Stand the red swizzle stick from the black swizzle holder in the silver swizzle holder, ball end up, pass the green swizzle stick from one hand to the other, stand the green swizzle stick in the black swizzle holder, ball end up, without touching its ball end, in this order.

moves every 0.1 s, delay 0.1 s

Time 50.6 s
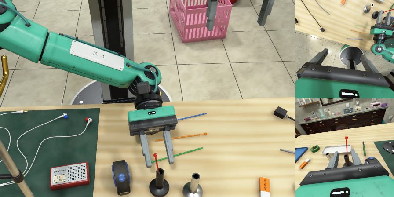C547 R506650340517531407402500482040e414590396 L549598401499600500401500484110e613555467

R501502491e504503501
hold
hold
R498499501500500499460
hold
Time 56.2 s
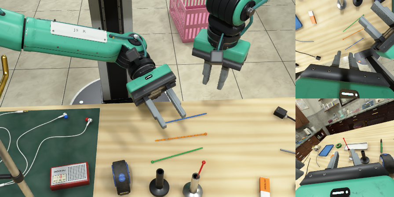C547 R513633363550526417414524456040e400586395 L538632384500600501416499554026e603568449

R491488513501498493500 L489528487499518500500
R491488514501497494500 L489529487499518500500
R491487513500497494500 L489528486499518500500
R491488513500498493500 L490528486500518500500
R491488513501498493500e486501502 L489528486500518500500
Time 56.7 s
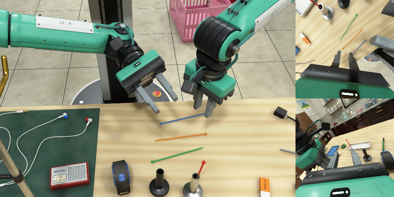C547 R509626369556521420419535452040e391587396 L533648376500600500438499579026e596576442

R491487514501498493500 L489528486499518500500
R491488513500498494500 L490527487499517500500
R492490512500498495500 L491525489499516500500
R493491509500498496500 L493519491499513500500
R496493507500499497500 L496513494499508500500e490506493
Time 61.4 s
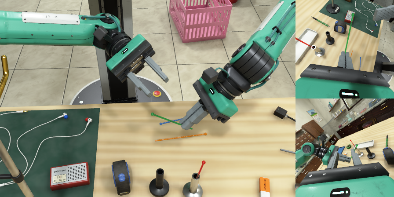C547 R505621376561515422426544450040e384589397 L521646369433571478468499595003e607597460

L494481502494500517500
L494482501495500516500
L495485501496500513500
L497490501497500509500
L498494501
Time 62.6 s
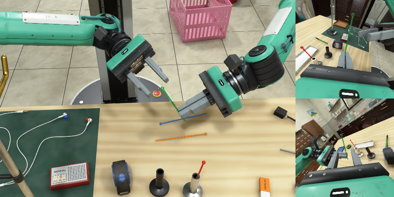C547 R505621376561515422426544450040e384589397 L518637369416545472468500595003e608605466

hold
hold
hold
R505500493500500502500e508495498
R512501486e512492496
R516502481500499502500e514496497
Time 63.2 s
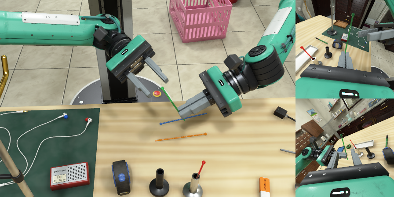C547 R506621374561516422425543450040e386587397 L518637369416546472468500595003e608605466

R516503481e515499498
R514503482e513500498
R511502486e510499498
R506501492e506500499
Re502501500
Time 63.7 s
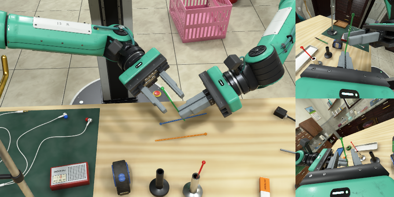C547 R514623364561517423425542449040e392587396 L518637369416546472468500595003e608605466

hold
R498499501500500500460
hold
hold
hold
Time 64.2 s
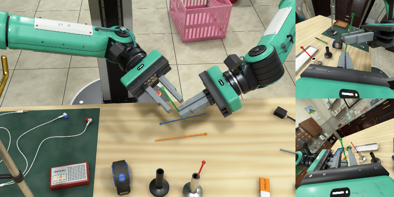C547 R514624364561517423425542449004e392587396 L518637369416546472468500595003e608605466

hold
hold
L499499501500500500524
hold
hold
hold
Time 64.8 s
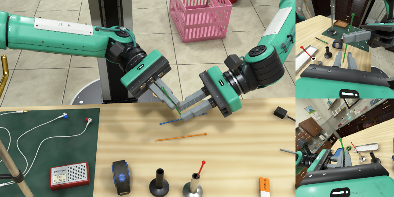C547 R514624364561517423425542449002e392587396 L518637369416546472468499595027e608605466

L502497502
L508494504
R498499496499500502500 L513491505
R496500488498500506500 L514491506e506494506
R493500479496500510500 L510492505e504494503
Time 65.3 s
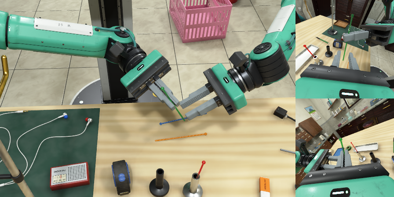C547 R514624363561518423424540449002e392585396 L523635370416546472468499595027e611603469

R491501473495500514500 L504495503
R490501469495500516500e503475498 L499498502
R490500467495500516500e506474498 L499499502
R490501469495500515500e507477498 L499499502
R490505472495500514500e510483499
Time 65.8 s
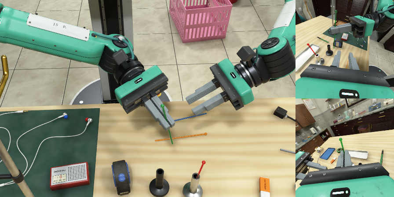C547 R510625347555526421417514446002e394573395 L525634371416546472468499595027e612602470

R492507478496500511500 L499498501
R495512488498500507500
R497511496
hold
hold
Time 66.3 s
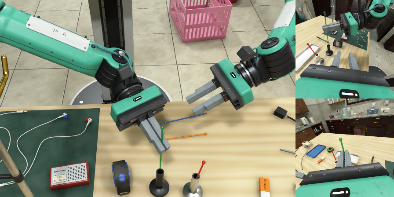C547 R507630339552530420416500446002e396572394 L525634372416546472468499595027e612602470

hold
R499504501499500500500
R500509502
R500512502499500500500e504510500 L499499501
R499512501e504510500
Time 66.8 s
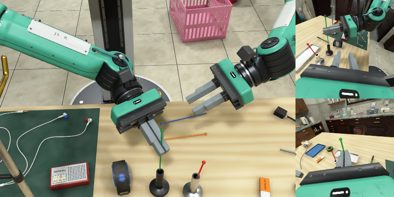C547 R508632339552529419416499446002e397575394 L525634372416546472468499595027e612602470

R498517501e505512500
R499522501
R499526501
R499530501e506525502
R499526501e507520502
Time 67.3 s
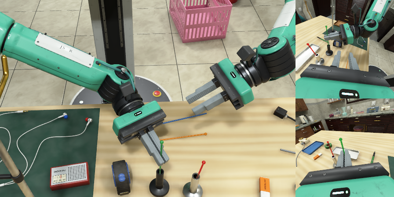C547 R507644339551529419416499446002e399584395 L525634372416546472468499595027e612602470

R499518501e505516502
R498509501e503509501
hold
R499501501500500500500
hold
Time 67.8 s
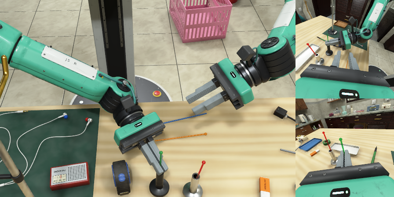C547 R508651339551528419416499446002e400588395 L525634372416546472468499595027e612602470

R499501501500500500538
hold
hold
hold
R498498502
R495496507
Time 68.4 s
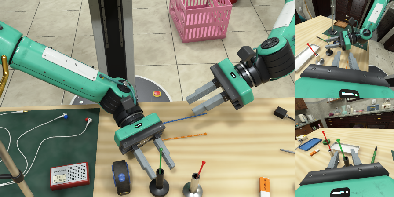C547 R508651339552528419416499446040e400588395 L525634372416546472468499595027e612602470

R491494514
R485491522e485493500
R480489530e482490500
R478488533e479490501
R479488532
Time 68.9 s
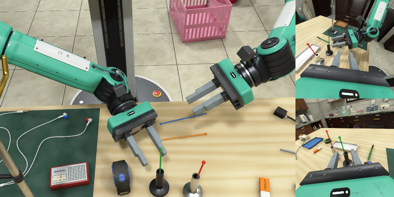C547 R501648349552528419416499446040e391584396 L525634372415546472468499595027e612602470

R483490526
R488494518
R494496509
hold
hold
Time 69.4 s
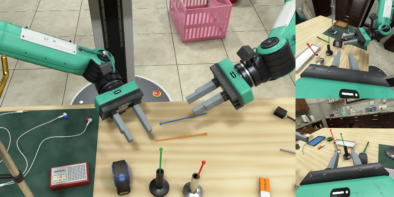C547 R495644359552528419416499446040e385583396 L525634372416546472468499595027e612602470

hold
hold
hold
hold
hold
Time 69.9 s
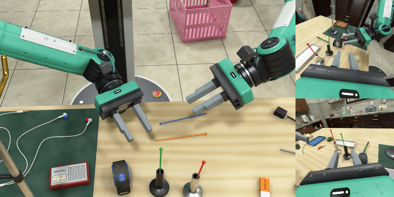C547 R495644359552528419416499446040e386583396 L525634372416546472468499595027e612602470

hold
hold
hold
hold
hold
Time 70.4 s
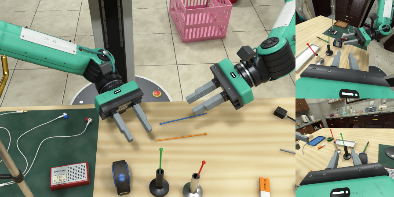C547 R495644359552528419416499446040e386583396 L525634372416546472468499595027e612602470

done
